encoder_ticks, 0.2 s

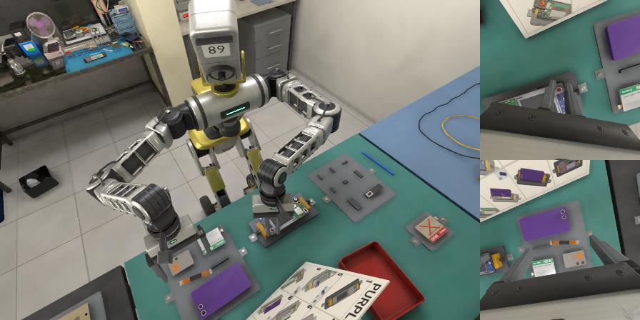R joints 84 60 -56 95 -101 101 27, 507 -348 134, 35 2 -94, 4 -100 0, 110. L joints 98 0 -89 72 -95 81 46, 508 -93 54, 27 -13 -95, -45 -89 0, 18. Torso joints 242. Base. Camera 766 -285 763, -59 25 -76, 47 88 -7
3006,2734,1409,3123,897,3197,2359,110,3161,2049,1030,2866,966,2967,2568,18,242,0,0,2048

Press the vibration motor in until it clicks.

3006,2734,1409,3123,897,3197,2359,110,3160,2049,1029,2865,965,2966,2567,0,242,0,0,2048
